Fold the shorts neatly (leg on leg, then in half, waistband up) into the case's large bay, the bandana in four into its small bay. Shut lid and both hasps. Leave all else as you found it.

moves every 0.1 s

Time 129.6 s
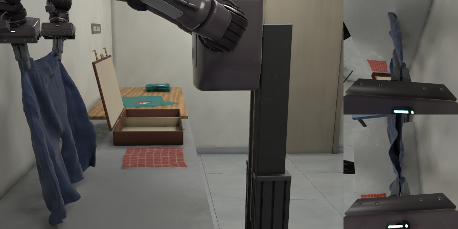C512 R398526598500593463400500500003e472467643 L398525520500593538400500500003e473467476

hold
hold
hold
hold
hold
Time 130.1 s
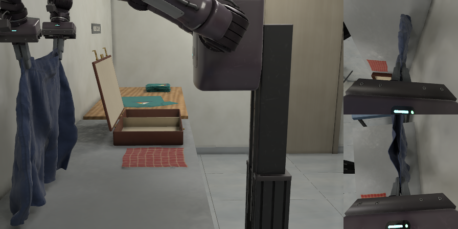C512 R398525598499593463400499500003e472467643 L399525520500593538400500500003e473467476

R502500500
L503499500
hold
hold
hold
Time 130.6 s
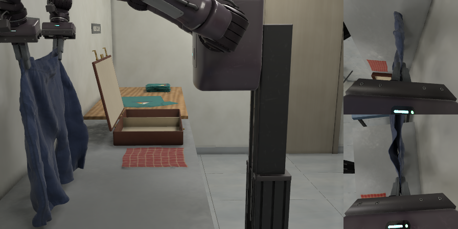C512 R398525598500593463400499500003e472467643 L399525520500593538400500500003e473467476

hold
hold
hold
hold
hold
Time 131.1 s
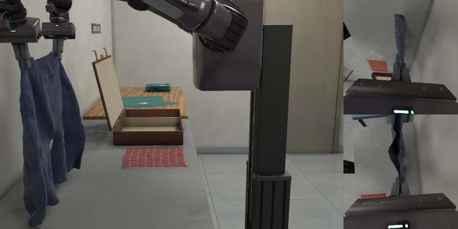C512 R398525598500593463400499500003e472467643 L399525520500593538400500500003e473467476

hold
hold
hold
hold
hold
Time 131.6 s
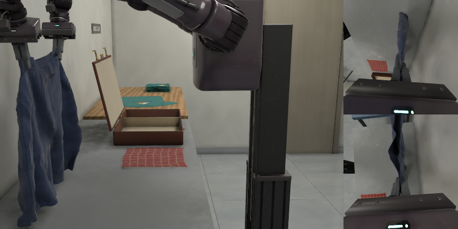C512 R398525598500593463400499500003e472467643 L399525520500593538400500500003e473467476

hold
hold
hold
hold
hold
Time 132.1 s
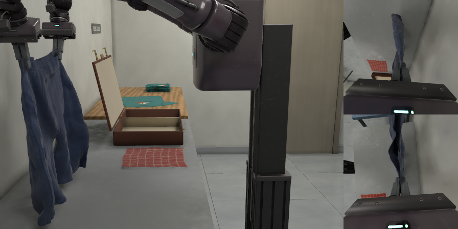C512 R398525598500593463400499500003e472467643 L399525520500593538400500500003e473467476

hold
hold
hold
hold
hold
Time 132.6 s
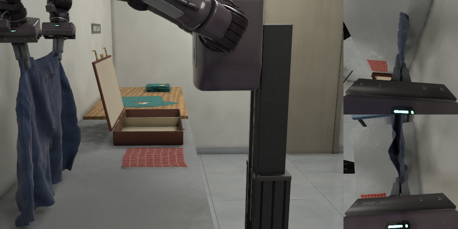C512 R398525598500593463400499500003e472467643 L399525520500593538400500500003e473467476

hold
hold
hold
hold
hold
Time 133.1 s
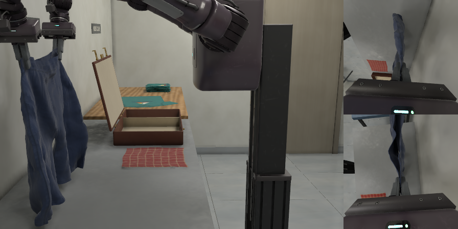C512 R398525598500593463400499500003e472467643 L399525520500593538400500500003e473467476

hold
hold
hold
hold
hold
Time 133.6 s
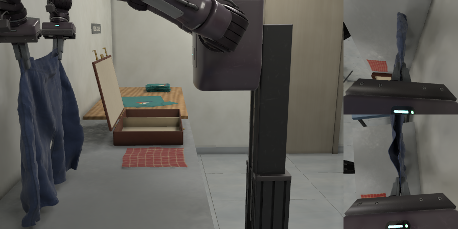C512 R398525598500593463400499500003e472467643 L399525520500593538400500500003e473467476

hold
hold
hold
hold
hold
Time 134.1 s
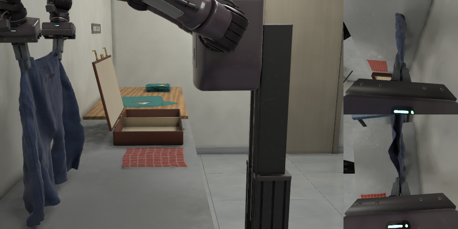C512 R398525598500593463400499500003e472467643 L399525520500593538400500500003e473467476

hold
hold
hold
hold
hold
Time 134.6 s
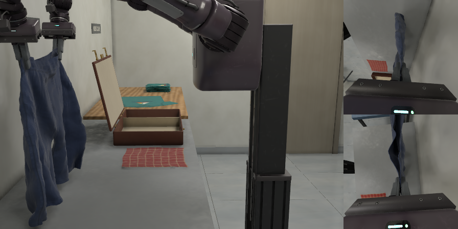C512 R398525598500593463400499500003e472467643 L399525520500593538400500500003e473467476

hold
R505503500 L505503500
R508506501 L508506499
R511509501e504501508 L511509499e504501491
R512510501e506498509 L512511499e506499490
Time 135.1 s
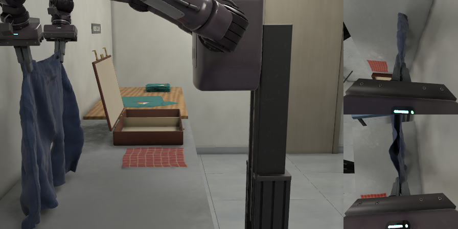C512 R400528598500593463400499500003e474468647 L401528519500593538400500500003e475468472

R513511502e505500510 L514512498e505500489
R514513502e505501510 L514514498e505501489
R514514502e505501509 L514514499e505502490
R514513501e504504509 L514514499e504504491
R515512501e504507511 L515513499
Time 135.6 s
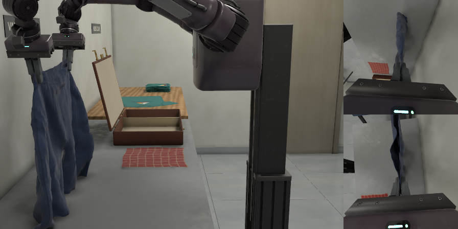C512 R407536599499593463400499500003e478468655 L407535519500593538400500499003e479468464

R516512500500500501500e505508512 L516513500499500501500
R518512500 L518512501500500502500
R519512500500500502500 L519512500500500502500
R520512500499500503500 L520512499500500503500
R521512500499500503500 L521512500500500503500
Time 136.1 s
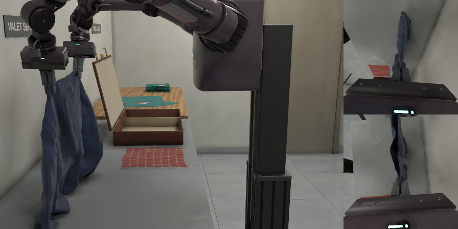C512 R416543599496593462400496500003e484473665 L416543519496593537400496499003e485473454

R521513501500500503500 L521513500500500503500
R520513501500500504500 L520513500500500504500
R520513501500500504500 L520513500500500504500
R521513500500500504500 L521513500500500504500
R521514500500500503500 L521514500500500503500
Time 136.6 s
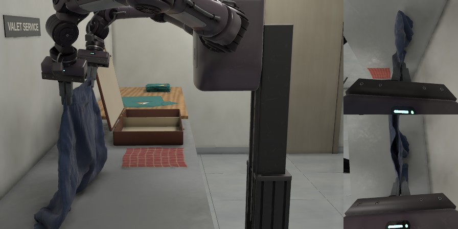C512 R427551599489592462401489500003e491479674 L427551519489592537401489499003e492479445

R520515500500500503500 L520514500500500503500
R519516501500500503500 L519515500500500504500
R518516501500500503500 L519516500500500503500
R518516501500500503500 L519517500500500503500
R519517500500500504500 L518517499500500503500
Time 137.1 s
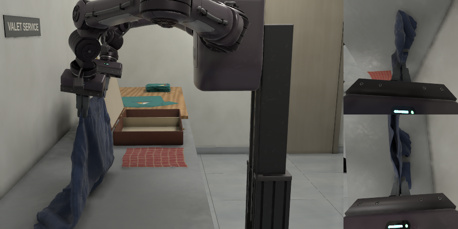C512 R437560599484591463401483500003e498485680 L437560519484591537401483499003e499485439

R519517500500499504500 L519517500500501503500
R519518501500499503500 L519518500500501503500
R518518501500500503500 L518519500500500504500
R518519500500501503500 L518519500500499504500
R518519500500500504500 L519518500500500503500
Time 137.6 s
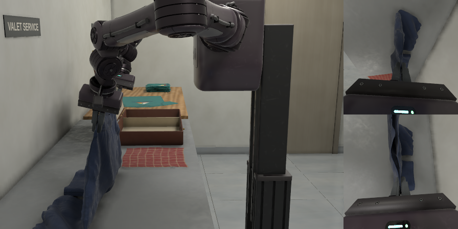C512 R446570599479590463403477500003e504491684 L447570519478590537403477499003e506491435

R518519500500500504500 L518518499500500503500
R518519501500500503500 L517519500500500504500
R517519501500500503500 L518519500500500504500
R516519500500500504500 L517519500500500503500
R517518500500500504500 L517519500500500503500
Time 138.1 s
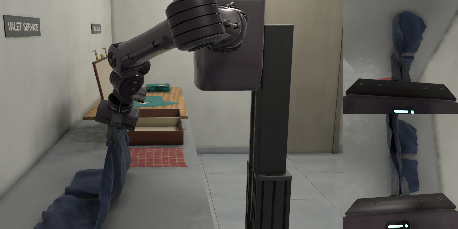C512 R456582599473589463404470500003e510497687 L456581519473589537404471500003e512497432

R517519500500500503500 L517519500500500504500
R517520501500500503500 L517519500500500504500
R517520501500500504500 L517520500500500504500
R518521500500500504500e512512503 L517521500500500504500
R518522500500500504500e507508501 L518522499500500504500e511511498
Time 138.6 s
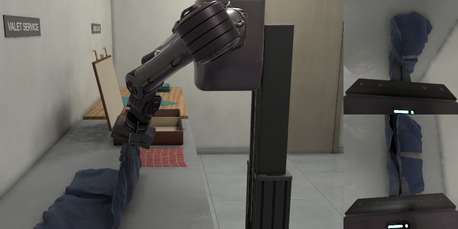C512 R465593599467587463407464500003e516502688 L465593519466587537407464500003e518501430

R517522501499500505500e512510501 L518522500500500504500e512511498
R515521500499500505500e512512502 L517522500500500504500e509511499
R518523501500500504500e508512501 L516521500500500504500e506509500
R516521501500500504500e504511500 L515520501500500504500e504510500
R514518500500500504500e503510500 L514519500500500504500
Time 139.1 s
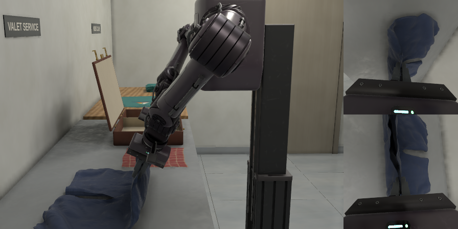C512 R473605599461584463409458500003e520508689 L474605519461584537409458500003e522508430

R513517500500500503500 L513517499500500503500
R512515501500500503500 L512515499500500503500
R510512500500500503500 L510512500e499509502
R508510500500500502500 L508509501500500502500e500508501
R505505500 L505505501e501506501
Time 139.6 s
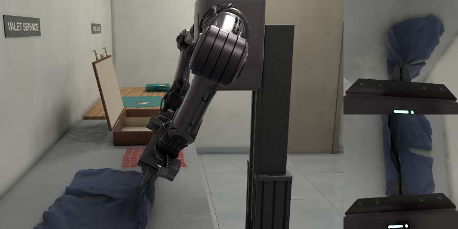C512 R479614599457582463412453499003e519512688 L479613519457582537411454500003e522512430

L502501500
hold
hold
hold
hold
R500499500
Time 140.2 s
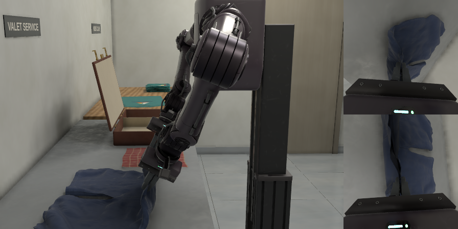C512 R479614599457582463412453499003e519513688 L480614519457582537412453500003e522513431

hold
R500499501
hold
hold
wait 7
B495500500
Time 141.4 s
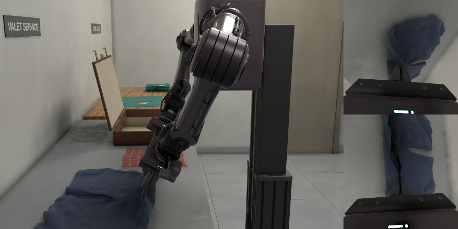C512 R479614599457582463412453499003e519512688 L480614519457582537412453500003e522513431

B482500500
B466500500
B455500500
B451500500
B454500500
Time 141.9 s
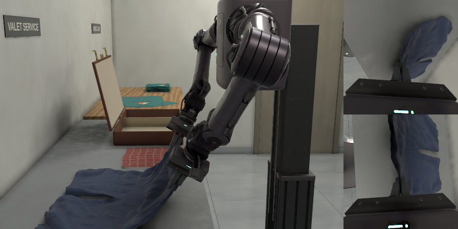C512 R502613599456582463412453499003e538512688 L502613519456582537412453500003e541512430

B465500500
B483500500
hold
hold
hold
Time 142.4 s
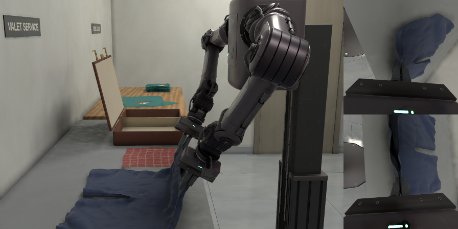C512 R505614599457582463412453499003e547512688 L506614519457582537412453500003e550513431

hold
hold
R506498500
hold
hold
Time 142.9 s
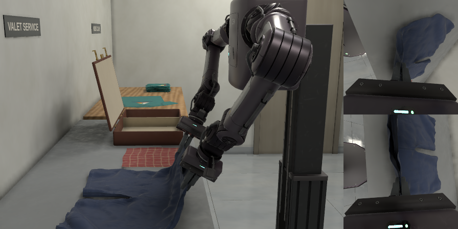C512 R507614599457582463412453500003e547512688 L508614519456582537412453500003e550513431

hold
hold
hold
hold
hold
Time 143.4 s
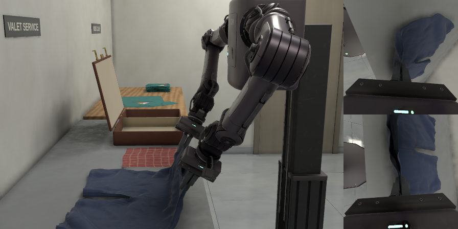C512 R507614599457582463412453499003e547512688 L507614519456582537412453500003e550513431

hold
L501499500
hold
hold
R505503500500500502500 L504503500500500502500
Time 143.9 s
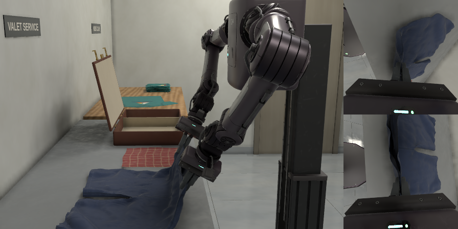C512 R507614599456582463412453499003e547512688 L508614519456582537412453500003e550513431

R508507500500500504500 L507507500500500503500
R510509500500500505500e502512498 L510510500500500505500
R512511500500500506500e504516497 L512511500500500506500
R514514500500500507500e502519495 L513513500500500507500e500519505
R514515500499500508500 L514514500500500508500e501523507
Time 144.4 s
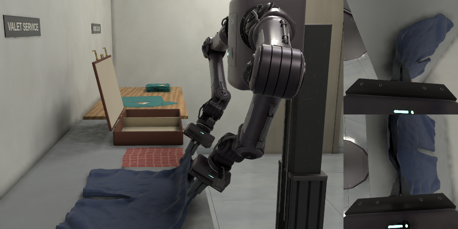C512 R513620599448577462417444499003e548520687 L513620519448577537417444500003e549519432

R515515501500501508500 L515515500500500508500e502524508
R515514501500501508500e502524491 L515515500500500508500e504525508
R514514500500500507500e506523492 L514514500500499507500e504524509
R514513500500500507500e506522491 L514512500500499507500
R513511500500500507500 L513511500500500507500
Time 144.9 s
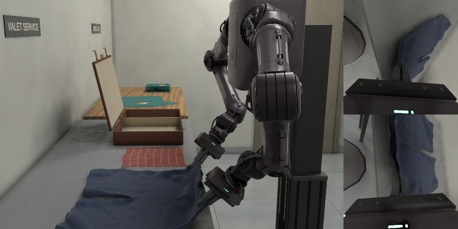C512 R520628599438569462426433500003e549532682 L521628519438569537426433500003e551532437

R513511500500500507500 L513512500500500507500
R513512500500500507500 L513512500500500507500
R514512500500500507500 L513511500500500507500
R514511500500500507500 L514511500500500507500
R513510500500501507500e516517490 L514510500500500507500e515518511
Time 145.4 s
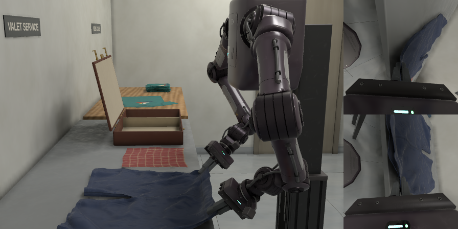C512 R527635599430560462435424500003e552543676 L528635519429560537435424500003e554543443

R512509500500501507500e517515491 L512509500500500507500e517515510
R512508501500500506500e515512491 L511508500500500506500e515513510
R509507500500500505500e513509493 L509507500500500504500e513510508
R507506500500500503500e511507495 L507506500500500503500e511508506
R504503500500500502500 L504503500e507505504
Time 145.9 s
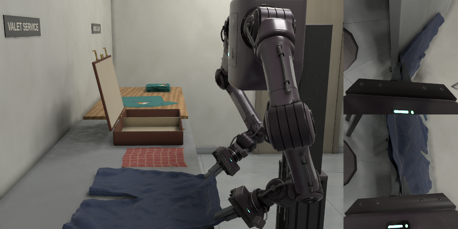C512 R532639599424554462442418500003e561550671 L533639519424553537442418500003e562550448

hold
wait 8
R501500500500500500529
hold
hold
hold
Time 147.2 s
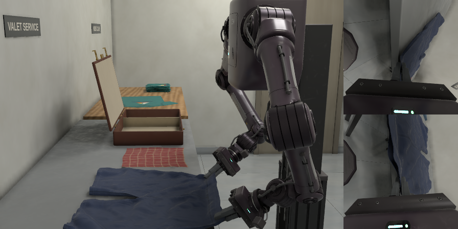C512 R532639599424553462442418500009e561550671 L533639519424554537442418500003e562550448

hold
R500499500
hold
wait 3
R502499501
R506497503
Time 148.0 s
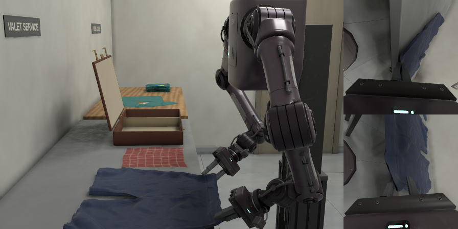C512 R532639600424553462443418500032e561550671 L533639519424554537442418500003e562550448

R510495505e508495505
R514493507e513492507
R516491509e514490508
R513490509e513489508
R509490508500500500528e511488508
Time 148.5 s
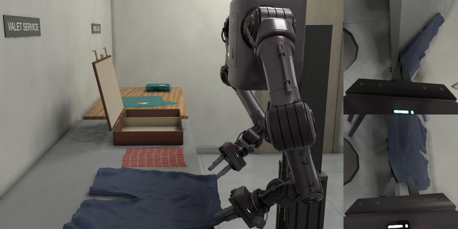C512 R539635604424553462442418500032e567546674 L533639519424554537442418500003e562550448

R503490507500500499500e504488509
R497490506500501497500
R491491505501501495500
R488491505502501493500
R485491505502502491500
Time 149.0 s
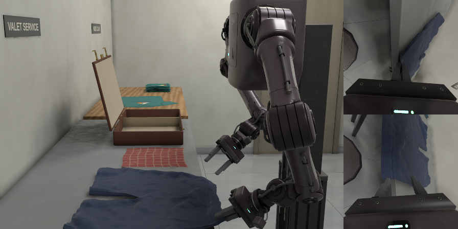C512 R537630607428560464436423499061e566538680 L533639519424554537442418500003e562550448

R482491504502502489500
R480490504502502488500
R479489504503502488500
R478488503503502488500
R479488502502502488500
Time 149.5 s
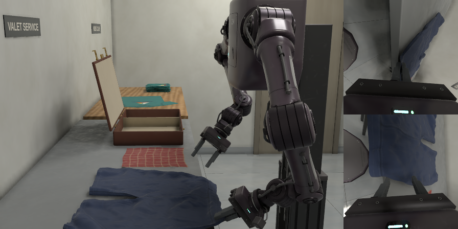C512 R525624609442576470421439499060e561523687 L532639519424554537442418500003e562550448

R480487502502502489500
R480486501502501490500
R480485500501501491500
R480483499501500492500
R480481498501500492500
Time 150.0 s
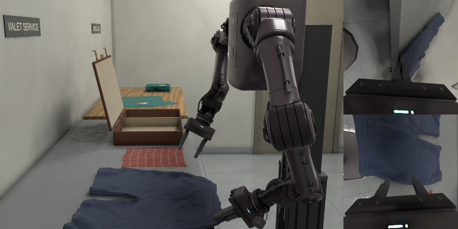C512 R513616610456586474411454500060e558511690 L532639519424554537442419500003e562550448

R479479497501500491500
R478477497501500491500
R477476497501500491500
R476475496501500491500
R476474496501500491500
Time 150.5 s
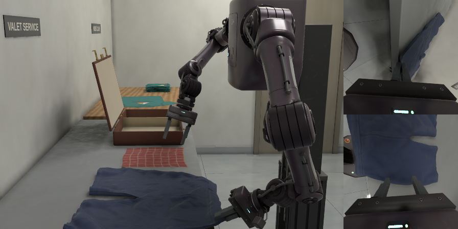C512 R499603608470592476405469500060e551511689 L532639519424554537442419500003e562550448

R476473496501500491500
R476473496501500491500
R476473495502500492500
R476474495502500492500e463503486
R477474495501500492500e465496486
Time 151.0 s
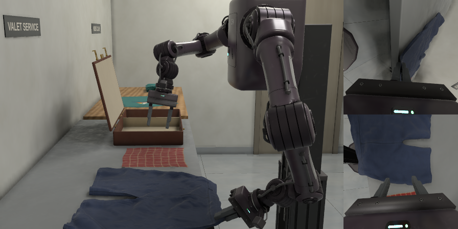C512 R485588606484596477401484500060e534516683 L532639519424554537442419500003e562550448

R479474495501500493500e468489487
R481476495501500494500e471486487
R481478496501500495500e474481488
R483480496501500495500e477481488
R485482497501500496500e482485489
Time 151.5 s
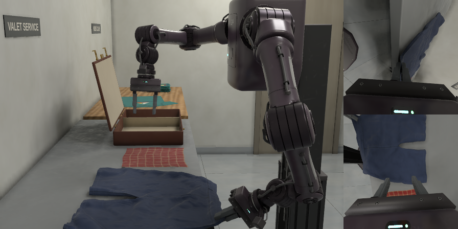C512 R473575603496598479400496500060e519508676 L532639519424554537442419500003e562550448

R487485498500500496500e485486490
R490489499500500497500e488486492
R495493499e492490495
hold
R502499500500500500500
